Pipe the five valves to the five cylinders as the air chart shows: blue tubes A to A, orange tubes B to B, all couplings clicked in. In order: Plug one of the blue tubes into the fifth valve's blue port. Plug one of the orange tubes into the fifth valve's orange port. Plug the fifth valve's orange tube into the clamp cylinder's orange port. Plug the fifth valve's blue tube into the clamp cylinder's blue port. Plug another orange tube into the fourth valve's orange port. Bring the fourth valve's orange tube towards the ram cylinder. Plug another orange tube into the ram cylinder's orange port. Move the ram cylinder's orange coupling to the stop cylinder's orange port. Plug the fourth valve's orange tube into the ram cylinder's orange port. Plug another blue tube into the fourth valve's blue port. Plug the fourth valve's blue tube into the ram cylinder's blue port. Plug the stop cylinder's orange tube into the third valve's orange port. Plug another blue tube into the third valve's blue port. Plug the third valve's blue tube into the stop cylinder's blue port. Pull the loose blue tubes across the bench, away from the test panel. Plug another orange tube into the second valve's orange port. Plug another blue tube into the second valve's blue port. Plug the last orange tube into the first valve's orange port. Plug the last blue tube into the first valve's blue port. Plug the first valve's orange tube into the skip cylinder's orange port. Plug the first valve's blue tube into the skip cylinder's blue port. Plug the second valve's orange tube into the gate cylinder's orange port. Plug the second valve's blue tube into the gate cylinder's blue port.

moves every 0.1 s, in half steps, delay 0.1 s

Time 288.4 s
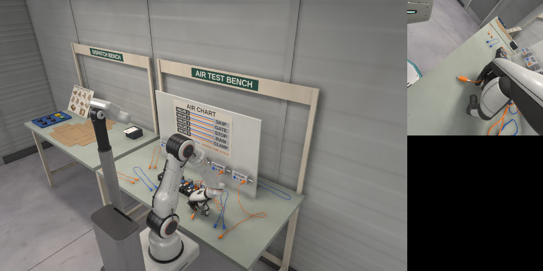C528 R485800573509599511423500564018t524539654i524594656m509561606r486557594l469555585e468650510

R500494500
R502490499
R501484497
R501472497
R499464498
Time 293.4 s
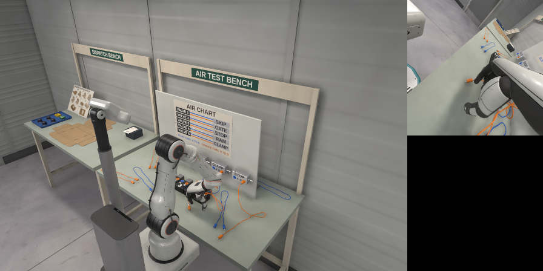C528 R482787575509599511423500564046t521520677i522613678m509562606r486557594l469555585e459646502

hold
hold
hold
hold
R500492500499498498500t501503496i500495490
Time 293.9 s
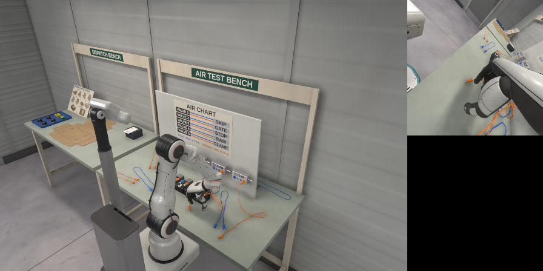C528 R482787576509599511423500564046t521520677i522613678m509562606r486557594l469555585e459646502

R498484501497496499500t501508488i502489480
R494474506494492502500t502511478i502490480
R492470510491486504500t500506485i501491489
R490468514489482505500t500502492i501490497
R489470516484478505500t500505497i500494499
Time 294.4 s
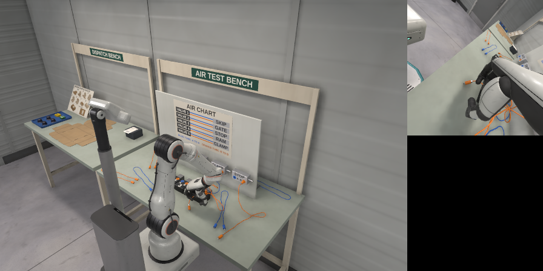C528 R481782577508599508419502558028t523531658i524600657m509562606r486557594l469555585e457645502

R486474519483476506500t502511498i501495500
R486480519483476506500t501505498i501496498m500500498r500500499l501500499
R484486520483476506500t500497499i500498500m499500500r499500500l501500500
R483492521483476506500t500499499r499500500
R483496521484476505500t500504500m500500501r500500501
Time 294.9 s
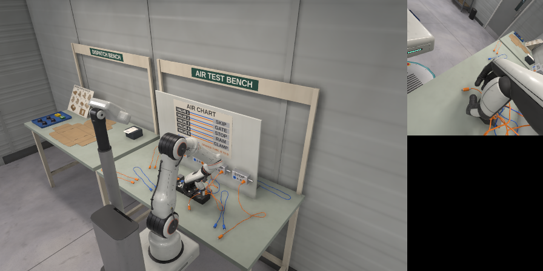C528 R477776581503600494408505539017t524537655i525591656m509561605r486557593l470555584e461648510

R484498523484474505500
R484500520483474506500t501506498i501494498m500500498r501500499l500500499
R484504520483476506500t501511496i502488495m500500495r500500496l500500496
R484506520484478505500t500501500i500501500m500501500r500501500l501500500
R483508518484476505500r500500501l500500501
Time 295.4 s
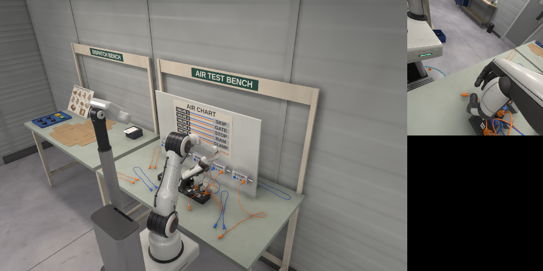C528 R473775586501598480402505517011t524542654i525589655m509561604r486557593l470555584e465655526

R484514515484476505500m500500503
R487524513486480504500m500500501l500500501
R489538509488484503500
R493546507492488503500
R497544502496492500500
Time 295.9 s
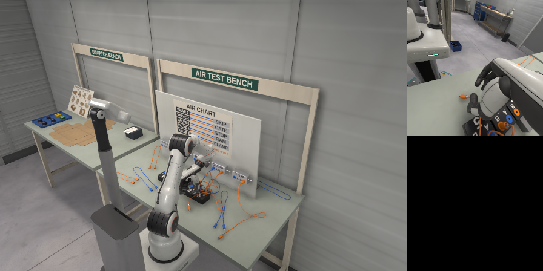C528 R468781591503594465400501494013t524542654i525591656m509562605r486557594l470555585e467665541

R499536498
R498524497
R499510498
hold
hold
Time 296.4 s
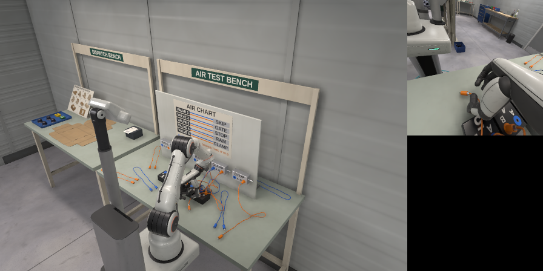C528 R468790591504593463400500490013t524542654i525591656m509562605r486557594l470555585e468670546

R501498497
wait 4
R500498496
hold
hold
hold
R502496489514500503500
R502496482529498505500
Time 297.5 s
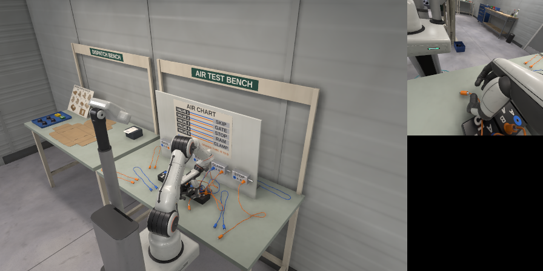C528 R468790591504593464400501490013t524542654i525591656m509562605r486557594l470555585e468670546

R501496480531498504500
R502498484524500504500
R501502487521500503500
R502502484521500503500
R502504484521498503500
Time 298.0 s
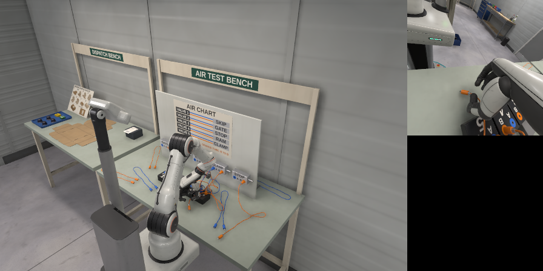C528 R468791589501599486401500490013t524542654i525591656m509562605r486557594l470555585e467661535

R502506484521498503500
R502508484521500503500
R502510484523500502500
R502518484521500503500
R499528484519498504500
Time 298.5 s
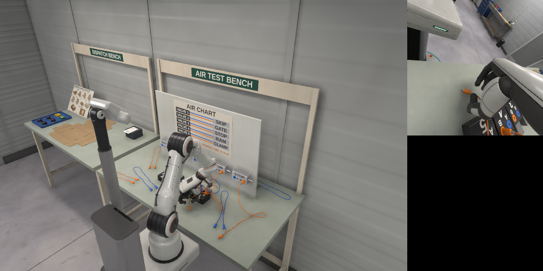C528 R469793586499600507401500489013t524542654i525591656m509562605r486557594l470555585e467656527

R500530488513498501500
R500526493504500500500
R501518497
R501510497
hold
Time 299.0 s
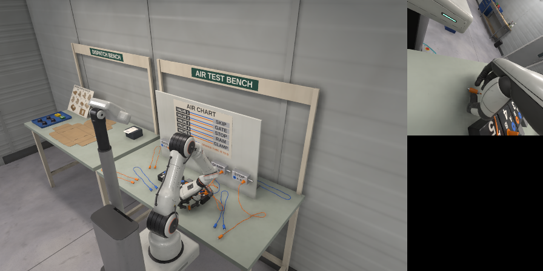C528 R469800585497599516401499488013t524542654i525591656m509562605r486557594l470555585e469657528

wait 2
R499500498t500506500i500496500
R499502498
Ri500496500
R502500499t500502500i500495500
Rt500501500
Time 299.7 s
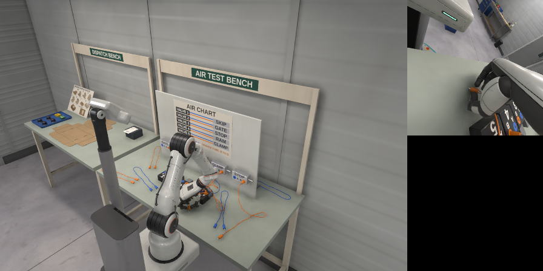C528 R469801585498599516401500488006t524548654i525588656m509562605r486557594l470555585e469657528

Rt500501500i501495500
Rt500503500i501495500
Rt500503500i501495500
Rt500499500i499500500
Rt500502498i500497498m500500499r500500499l500500499
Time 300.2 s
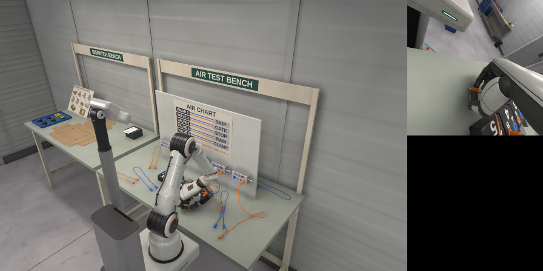C528 R469801585498599516401500488001t524550655i526582657m509562605r486557594l470555585e469657528

Rt501507496i501493495m500500495r500500496l501500496
Rt501511495i502490494
Ri502491496m500500495r500500496l501501496
Rt502512495i502489495m500500496r500500496l501501496
R501492497t503518492i503483491m500500496r500500496
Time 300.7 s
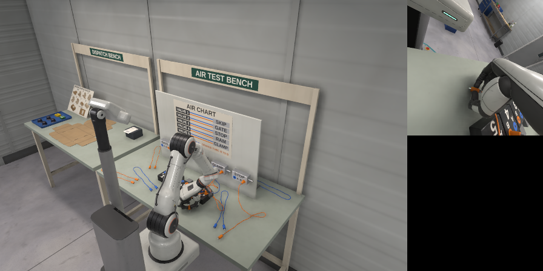C528 R469801585498599516401500488000t524551653i526581655m509562600r486557590l470556581e469657528

R501486497t503519491i503482490m500500496r500501496l501501497
R501480497t503520491i504481490m500500496r500501496l500501497
R499474498m500500496r499501496l500501497
R499464498t503520489m500500496r499501496l500501497
R499458498t505520489m500501496
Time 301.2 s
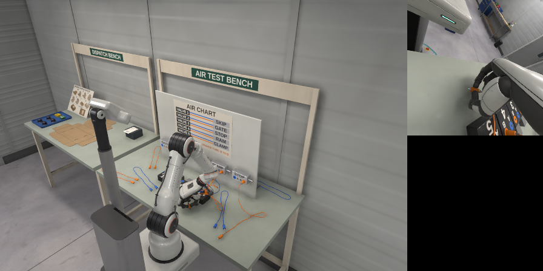C528 R469797585498599516401500488000t523551654i526579656m509562593r486558583l470557575e468656526

R501460497r500502498l500501498
R501468497
R501482497
R500492500m500501499r499502499l500501499
hold
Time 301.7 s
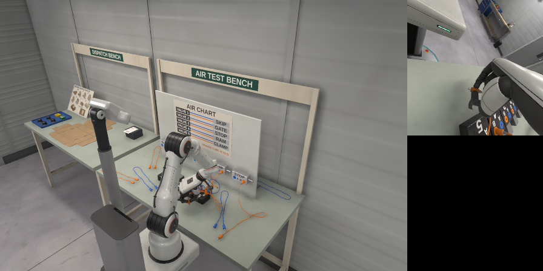C528 R469789585498599516401500488000t524551654i526579656m509563589r486559580l469559573e465652521

hold
R501498497
hold
R501496497
R499486498503504498500
R498474501505510497500
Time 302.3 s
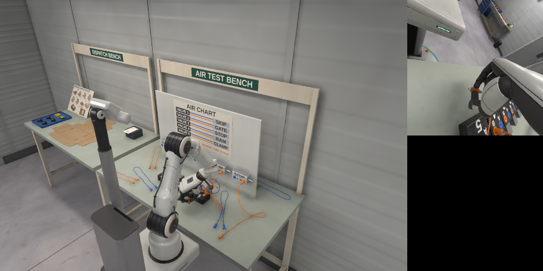C528 R469788585498599516401499488000t524551654i526579656m509564589r485561580l469560572e465652521

R499466503507518496500
R500464507507524496500
R500464507507530496500
R499468510507534496500
R499472510508534497500
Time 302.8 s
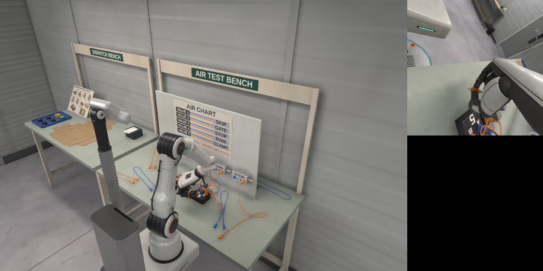C528 R469779587506598521401504511000t524551654i526579656m509564589r485561580l469560572e459647510

R498472511506534498500
R499474510506536498500
R500476512507536500500
R500478512506536501500
R499478513507536503500t505521489i504483491
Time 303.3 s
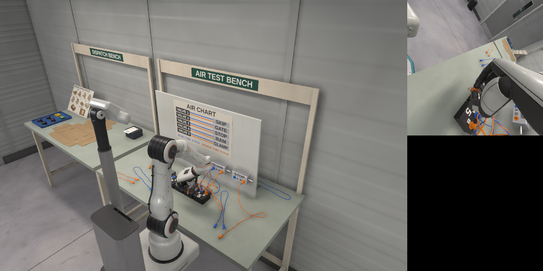C528 R469772591515596523410503543000t524551654i526579656m509564589r485561580l469560572e451644498

R499478513507534503500
R500478512507534503500
R500480512506536506500
R500480514506536506500
R501482513506534506500
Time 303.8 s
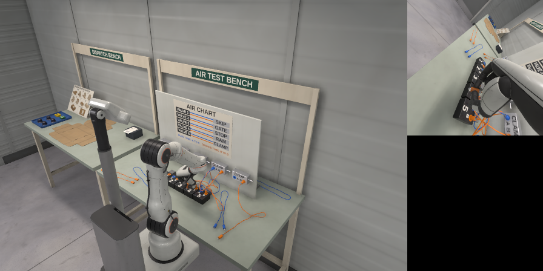C528 R470767595518596521430497571000t524551654i526579656m509564589r485561580l469560572e446643489

R500482514507534507500
R500484512507534507500
R501482513507536507500
R503482515507536510500
R501484516507534510500
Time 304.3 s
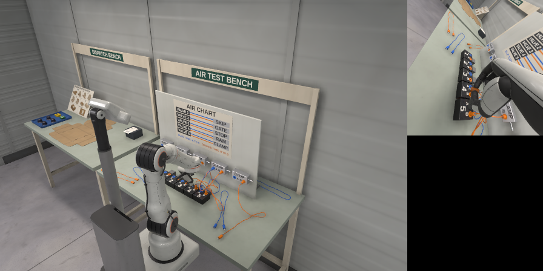C528 R470763599518596520458489590000t524551654i526579656m509564589r485561580l469560572e442643482

R501486516507534510500
R501486513507532510500
R501486513506534513500
R503486515506534513500
R501486516506534513500
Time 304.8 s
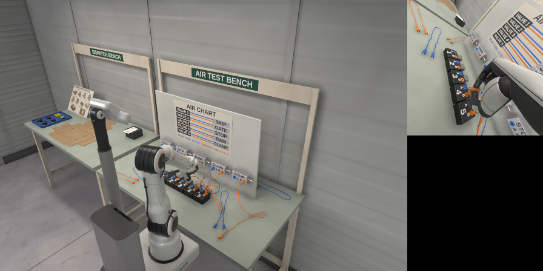C528 R470760603513597520487482597000t524551654i526579656m509564589r485561580l469560572e442644479

R501488516506532513500
R503488515506532513500
R503488515506532513500
R501488516506534513500
R504490517504534514500
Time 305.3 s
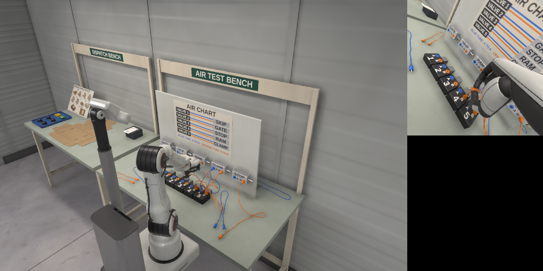C528 R470757608506597522524477594000t524551654i526579656m509564589r485561580l469560572e442644479

R504490517504534514500
R503490515504532514500
R501492516506532513500
R502494518506534513500
R504494517504534514500
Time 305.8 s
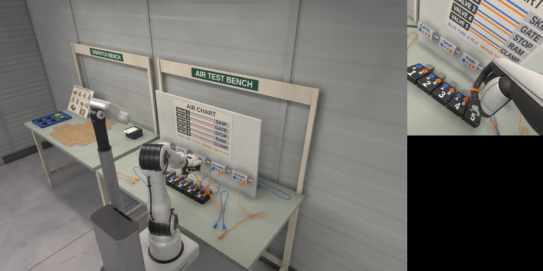C528 R470755612500597525553479582000t524551654i526579656m509564589r485561580l469560572e444643482

R503494515504534514500
R501496516503532512500
R501498516503534512500
R504496517503534512500
R504498517505534511500
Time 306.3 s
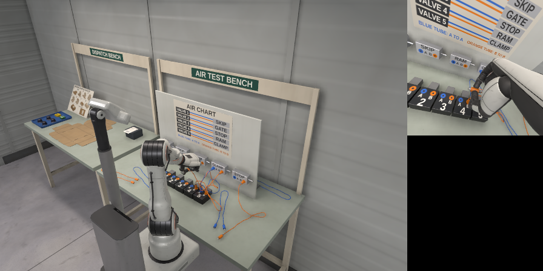C528 R470754618496595530581486557000t524551654i526579656m509564589r485561580l469560572e445643488

R503498515505534511500
R501498516505534511500
R502500518503534512500
R502502518503534512500
R503500515505532511500
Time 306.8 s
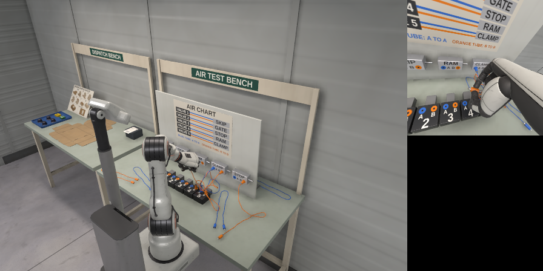C528 R471754623495594535596494528000t524551654i526579656m509564589r485561580l469560572e444644498

R503500515505534511500
R503502515504534509500t505521488i503483492
R501504516504534509500
R503504515504534509500
R504504517504536509500
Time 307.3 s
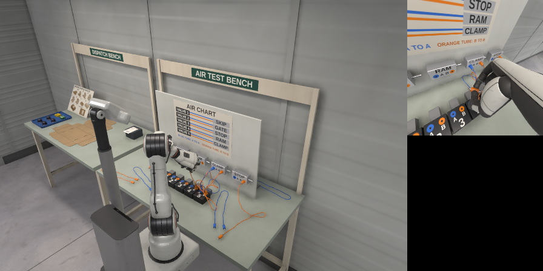C528 R471755628499592540600504495000t525552654i526580657m509564589r485561580l469560572e443646508

R504506517504534509500
R503506515504534509500
R503508515504534509500
R502510518504536509500
R505512518503534508500i504482489
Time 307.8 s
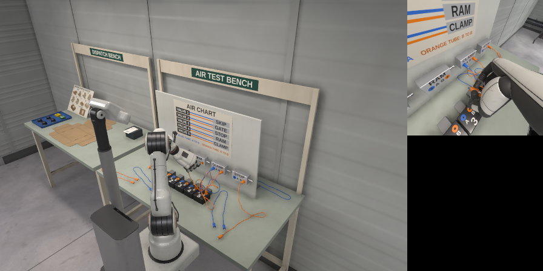C528 R472757633504590543592513463000t526552654i526580657m509564589r485561580l469560572e442650520

R505514518503534508500
R506518520503534508500
R508522519501532509500
R507514510500520504500
R503502501501506502500
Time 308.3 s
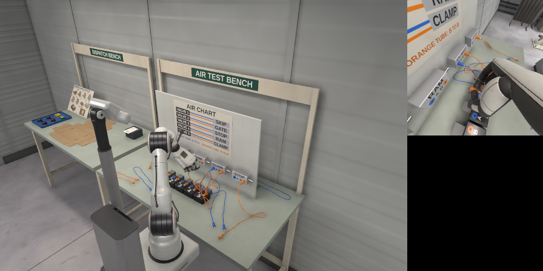C528 R474762639511590542574520436000t526552654i526580657m509564589r485561580l469560572e442657535

hold
hold
hold
hold
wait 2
R504512507501510502500
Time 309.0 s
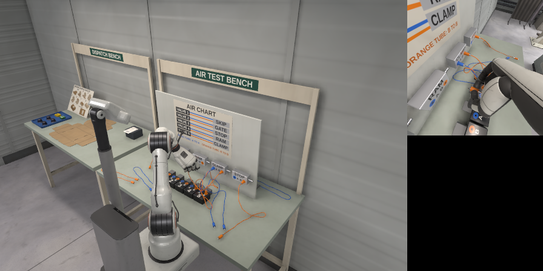C528 R474762639511590542574520436000t526552654i526580657m509564589r485561580l469560572e442658536

R507526515499518503500t502520490
R508534516498518504500
R508530512499512503500
R508520505
R504510500500500500500
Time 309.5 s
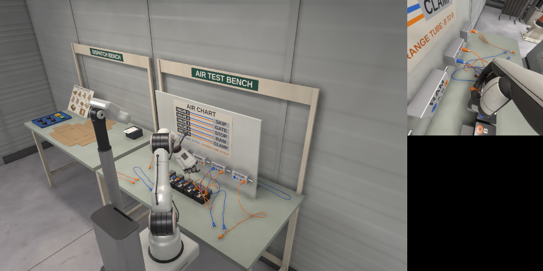C528 R476769642515591540565521427000t526552654i526580657m509564589r485561580l469560572e443663544

hold
R499498498500500500500
hold
R501498497
hold
hold
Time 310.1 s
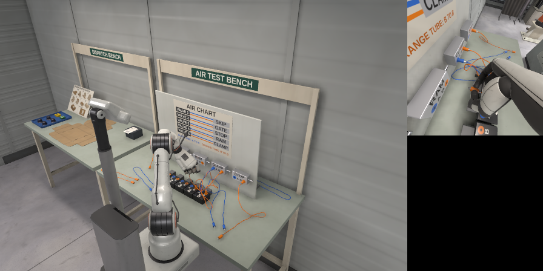C528 R476770643515591539565521427000t526552654i526580657m509564589r485561580l469560572e443664545

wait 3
R502498499i504481488
R510496508498498501500
R519496519498498504500
R531496533496496505500
R536496541496496505500
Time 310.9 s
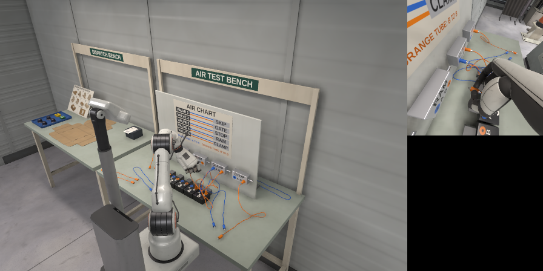C528 R478770645513591539566521428000t526552654i526580657m509564589r485561580l469560572e444666546

R534496538499496503500
R528496529
R519496519500498500500
R513496513
R510498508
